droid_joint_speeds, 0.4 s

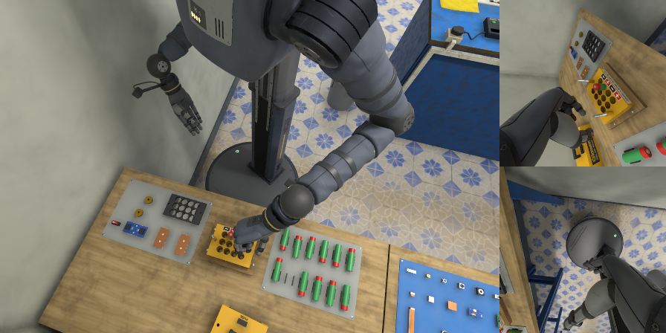R joints -45 9 0 122 39 -75 95, 175 -112 71, 9 92 -37, -8 -36 -93, 96, tips 15 -12 123, 21 106 124, 4 106 125, -13 107 122, -28 104 102. L joints -35 26 8 124 36 -47 -66, 347 313 115, 40 35 -85, -53 84 10, 15, tips 15 -26 125, 15 -68 125, 7 -43 74, -10 -40 66, -21 -39 60. Torso joints 876. Base. Camera 424 392 847, -31 -30 -90, -68 73 -1

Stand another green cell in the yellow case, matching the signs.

[0.00, 0.00, 0.00, -0.01, 0.00, 0.00, 0.00, 0.00, 0.000, 0.000, 0.000, 0.000, 0.000, 0.000, 0.000, 0.000, 0.000, 0.000, 0.000, 0.000, 0.000, 0.000, 0.000, 0.56, 0.64, 0.02, -0.89, 1.44, -0.76, -0.10, 0.85, 0.000, 0.000, 0.000, 0.000, 0.000, 0.000, 0.000, 0.000, 0.000, 0.000, 0.000, 0.000, 0.000, 0.000, 0.000, 0.002, 0.000, 0.000, 0.000]
